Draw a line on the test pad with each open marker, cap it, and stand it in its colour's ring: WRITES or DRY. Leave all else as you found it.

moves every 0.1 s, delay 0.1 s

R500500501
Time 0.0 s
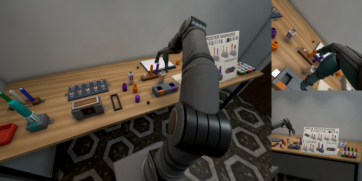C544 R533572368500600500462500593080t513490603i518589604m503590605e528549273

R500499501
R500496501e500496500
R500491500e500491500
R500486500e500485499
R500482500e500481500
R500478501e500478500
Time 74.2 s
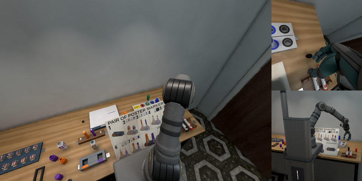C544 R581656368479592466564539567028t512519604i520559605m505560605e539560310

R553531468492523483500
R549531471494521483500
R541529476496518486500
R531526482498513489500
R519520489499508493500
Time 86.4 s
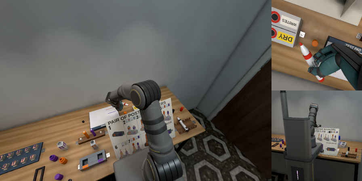C544 R475661384516552584503585447015t513523604i520550605m505551605e507565318

R547496501488499470500
R545496501488499469500
R543496500488498470500t500512497i499495499m500495498
R541496499487499470500
R539496498487499470500
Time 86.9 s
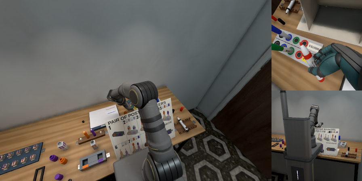C544 R496660384539554574540563433015t512523604i520550606m506551605e506570322

R537496498487500470500
R533497497487500470500
R531498497487501470500
R528500496487501471500
R527501496488501473500
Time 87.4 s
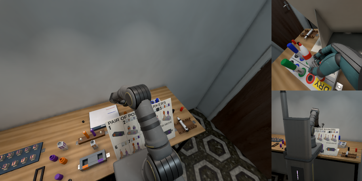C544 R511658382563545564560525424015t512523604i520550606m506551605e500580328

R522504496490501478500
R518506497492501483500
R511507498495500489500
R506507499497500494500
hold
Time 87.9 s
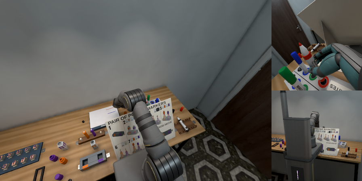C544 R518660381573535558562500422015t512523604i520550606m506551605e497588331

hold
R501500500
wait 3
R501502501501500500500
R501504501
R501506501502500499500
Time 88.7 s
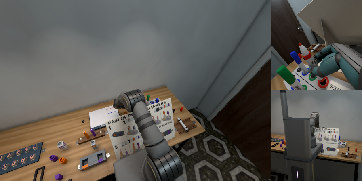C544 R519662381573535558562501422015t512523604i520550606m506551605e497590331

R501508500502500499500
R501510500
R501511500
R500512500
R500514500
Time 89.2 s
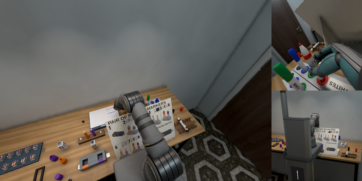C544 R519666381574533559562501422015t512523604i520550606m506551605e496593332

R500516500
R501517500
R501514500
R501510500
hold
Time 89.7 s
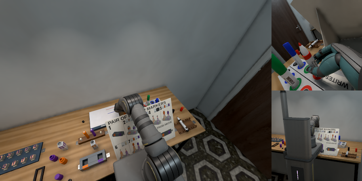C544 R519672381574533559562501422015t512523604i520550606m506551605e495598333

hold
hold
R500500500t501509498i499496499m499496499
Rt500503500i500499500m500499500
Rt500499500i500501500m500501500
Rt500499500i500501500
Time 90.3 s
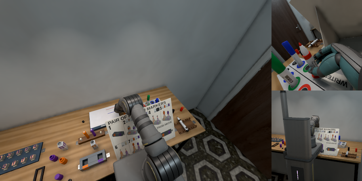C544 R519673381574533559562501422016t512522605i520551606m505551606e495599333

Rt500498500i500502500m500502500
Rt500498500i500503500m500503500
Rt500495500i500507500m500507500
Rt501494499i500510499m500509499
Rt501497499
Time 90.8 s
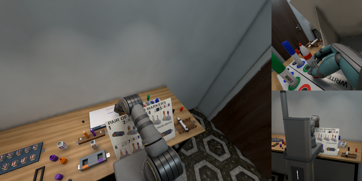C544 R519673381574533559562501422025t512519605i520556606m506557606e495599333

Rt501499500m500504500
Rt500501500i500501500m500501500
hold
hold
R499498499
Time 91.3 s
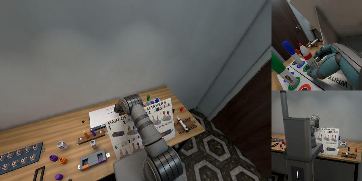C544 R519673381574533559562501422032t513517604i520562605m506562605e495599333

R497496498
R494490495499499500500
R492483494498498499500
R491471493494496498500
R491458495489494497500
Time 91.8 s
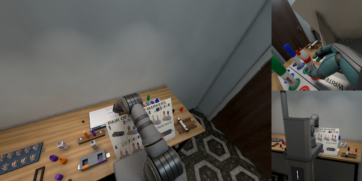C544 R516668378573534560564499423032t513517604i520561605m506562605e495594332

R495444498483491495500
R500435501479488494500
R509434505477485494500
R518437508476483494500
R530445512475482495500
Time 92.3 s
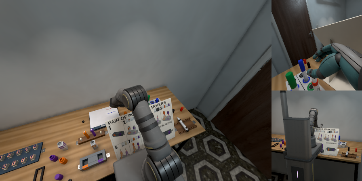C544 R517642379564547561576472441032t513517604i520561605m506562605e501573323

R540453515474480496500
R549463517474479498500
R554472518475478499500
R559482519476477500500
R561490519476476501500
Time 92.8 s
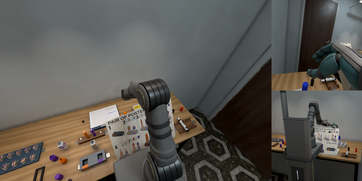C544 R537627387547568556587455483032t513517604i520561605m506562605e515556309

R563499517477476501500
R563505516477475502500
R562513514478474502500
R561519512479473503500
R558526509480473503500
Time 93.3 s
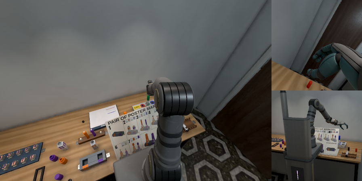C544 R568629388525587543585459533032t513517604i520561605m506562605e532551295

R556530508480473503500
R551535505481472503500
R547541502482472503500
R541548497482471503500
R537552494483471502500
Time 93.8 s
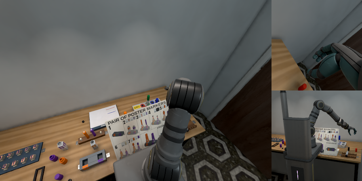C544 R585646394508597522563478574032t513517604i520561605m506562605e538557308

R533552493484472502500
R530551493487473503500
R524546494489477503500
R518540495492482502500
R511528497495489501500
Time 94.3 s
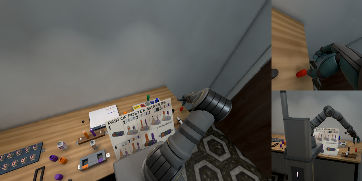C544 R602666385500600503529497596032t513517604i520561605m506562605e570570303

R505519499497494500500
R502509500
hold
hold
hold
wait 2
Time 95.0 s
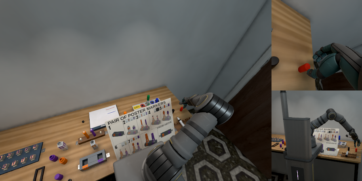C544 R603671384500600501524499597032t513517604i520561605m506562605e573574304

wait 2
R498503500
R498506500
R498512500
R499516500499501500500
R499518500
R499517500
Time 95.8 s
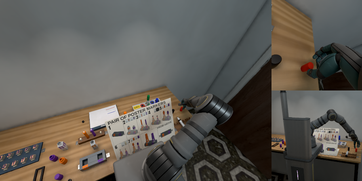C544 R603677384500600500525500597032t513517604i520561605m506562605e574577306

R500513500
R500509500
R500505501
hold
hold
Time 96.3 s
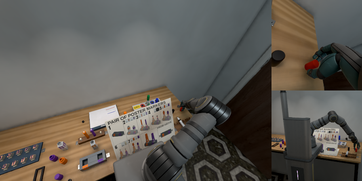C544 R603681384500600500525500597032t513517604i520561605m506562605e575580307

hold
Rt500502500i500497500m500497500
Rt500505500i500495500m500495500
Ri500495500
Ri500495500m500495500
Rt500503500i500494500m500495500
Rt500503500i500494500m500495500
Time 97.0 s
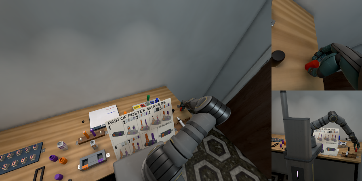C544 R603681384500600500525500597021t513522604i520555605m506556605e575580307

Rt500503500i500494500m500495500
Rt500504500i500494500m500495500
Rt500501500i499498500m500499500
Rt501508498i499496498m500497498
Rt501515495i498494497m499495497
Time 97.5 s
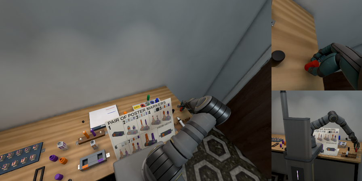C544 R603681384500600500525500597016t513522605i520550606m506552606e575580307

Rt502520493i498491496m499492496
R500499500t502518494
R500497500t502518494i498490496m500491496
R499493500
R498488501500499500500
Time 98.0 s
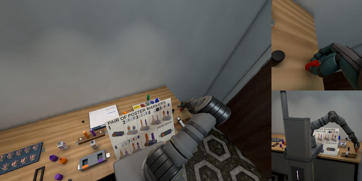C544 R603680384500600500525500597013t512525604i520550605m505551605e575579306

R494482503499497499500
R486475507497494497500
R475471511494490495500
R463468516492484493500
R455467519489479492500e456480517
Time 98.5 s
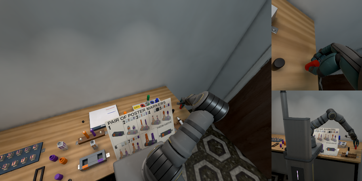C544 R597671386504600496517504598013t512525604i520550605m506551605e566572309

R452467520488475492500
R453467519488473493500
R458469516488471496500
R463471512489471499500
R467473508490470501500
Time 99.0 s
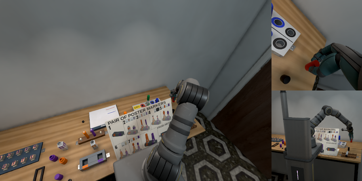C544 R575659398518597484485519597013t512525604i520550605m506551605e548568318

R470475505491470503500
R472478501492470504500
R473480499493470506500
R473482495494470507500
R472484493495470508500
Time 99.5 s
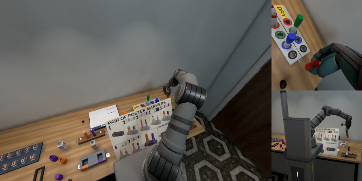C544 R560647400522595481439529574013t512525604i520550605m506551605e549570320

R472487490496469508500
R471489489497469508500
R470490487498470509500
R468491485499470509500
R466493483500470510500
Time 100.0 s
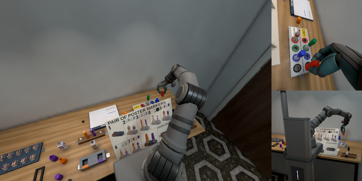C544 R547642395519597486410523536013t512525604i520550605m506551605e550572321

R464495482501470510500
R462498480502470510500
R461499479503470509500
R461501478503471509500
R463502480503473508500
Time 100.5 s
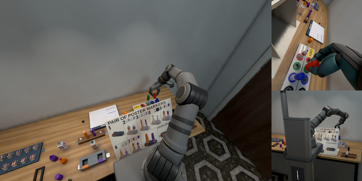C544 R531641387509599495401509491013t512525604i520550605m506551605e549570319

R469505483503477507500
R476507487502483506500
R486508492501489504500
R493507496
R497505499500498501500
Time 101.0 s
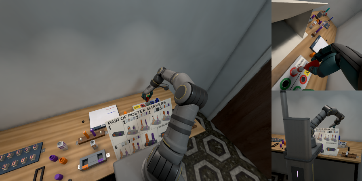C544 R520643381501600500407501464013t512525604i520550605m506551605e549570320

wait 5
R501500500
hold
hold
hold
R500502501499500500500
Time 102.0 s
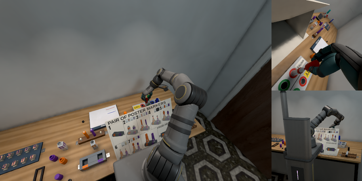C544 R519644381500600500407500463013t512525604i520550605m506551605e549571320

R500505501498500499500
R500510502
R500513502498500499500
R500516501
R500517501499500500500
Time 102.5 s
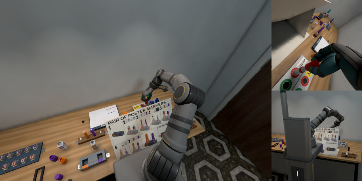C544 R519648381501600498407500463013t512525604i520550605m506551605e549572322

R500517500
R500515500
R500513500
R500512500
R500511501
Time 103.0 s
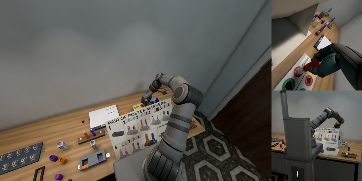C544 R519655381501600497407500463013t512525604i520550605m506551605e549576324

R499511500t503518494i499491498m499492497
R500511500
R500511500
R501508501
R501503501
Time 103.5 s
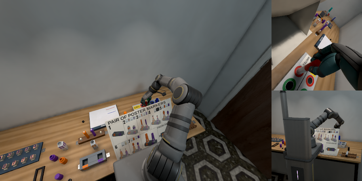C544 R524656376501600498408500462012t513525604i521548606m505551605e555576320

R501496501
R500491501
R500489500
R500489500
R500493500
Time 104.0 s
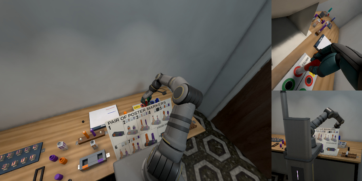C544 R519654381501600497407500463012t513526604i521549606m505551605e549575324

hold
hold
R500499500
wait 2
R500502500i497491496
R500506500
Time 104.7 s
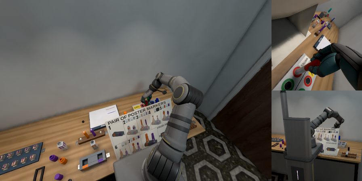C544 R519653381501600497407500463012t513526604i521549606m505551605e549575324

R500508500
R500509500
hold
hold
hold
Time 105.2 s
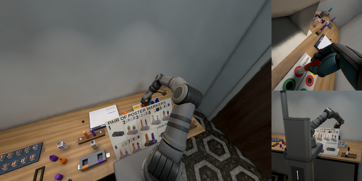C544 R519656381501600497407500463012t513526604i521549605m505551605e550576325

R500500500
hold
hold
hold
hold
hold
Rt501517494
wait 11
Rt500517494
hold
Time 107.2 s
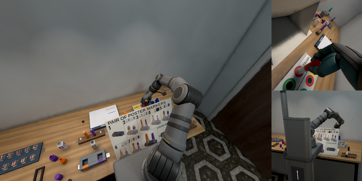C544 R519656381501600497407500463012t513526604i521549605m505551605e550576325

hold
hold
hold
hold
hold
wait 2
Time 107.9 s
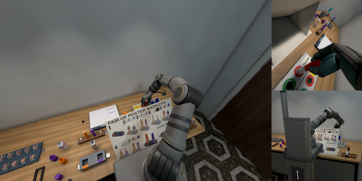C544 R519656381501600497407500463012t512526604i521549605m505552605e550576325

hold
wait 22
Rt502516495
Rt501508498i499495498m500496498
Rt500499500i500501500m500500501
Rm500501500
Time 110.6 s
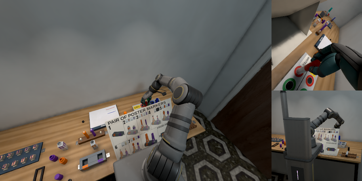C544 R519656381501600497407500463013t512524604i521549605m504552605e550576325

Rt500499500i500502500m500502500
Rt500499500i500502500m500502500
Rt500497500i500503500m500504500
Rt501494500i499509500m500507500
Rt501496500i499508500m501505500
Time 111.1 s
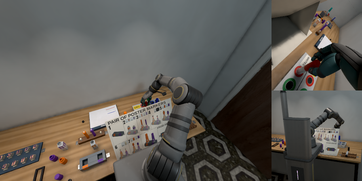C544 R519656381501600497407500463019t512522604i521553606m504555606e550576325

Rt501498500
Ri500502500
R500498500
R500495500
R502489500
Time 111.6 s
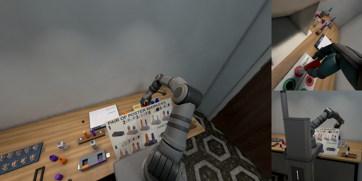C544 R519656381501600497407500463028t512519604i520560606m505559606e549576325

R504483500499500500500
R512476499497500498500
R522471497495500497500
R537475493492500495500
R549484489491500494500
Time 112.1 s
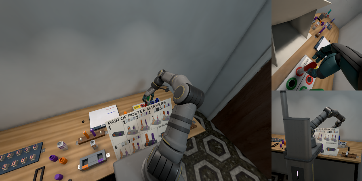C544 R526646380504600492407501463028t512519604i520560606m505559606e550573322

R558499485490500493500
R562514482490501494500
R563527479491501495500
R563535476493501496500
R562537474495500496500
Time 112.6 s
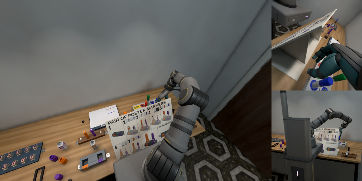C544 R550650372511597480407503463028t513519604i520560606m505559606e555577322

R562536473496500497500
R561534472497500497500
R560532472497500498500
R553529474
R543525479498500499500
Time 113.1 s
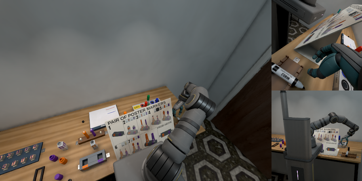C544 R580667359515595474407504464028t513519604i520560606m505559606e566588320

R529520486
R517514492
R507508497
R502504500
hold
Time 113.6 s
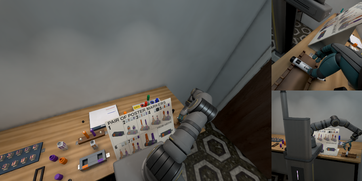C544 R593672350516595473407505462028t513519604i520560606m505559606e575592315

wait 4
R499499500
hold
hold
hold
R499502500
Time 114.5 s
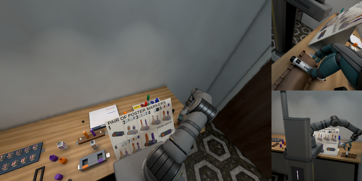C544 R593672350516595473407505462028t513519604i520560606m505559606e575592315

R499505499
R500511498
R500515498
R501517498500501499500
R500516498
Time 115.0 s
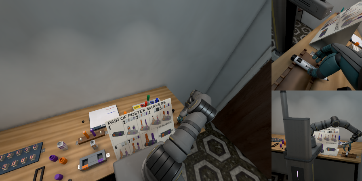C544 R593677349516595473407505463028t512519604i520560606m505559606e575594315

R501514498
R500512498
R501509499
R500507499
hold
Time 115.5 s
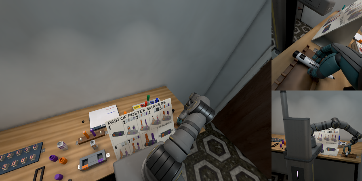C544 R594682349516595473407505463028t513519604i520560606m505559606e576597316

hold
hold
Rt500502501i500496500m500496500
Rt500505501i500494500m500494500
Rt500505500i500494500
Rt500506500i500494500m500494500
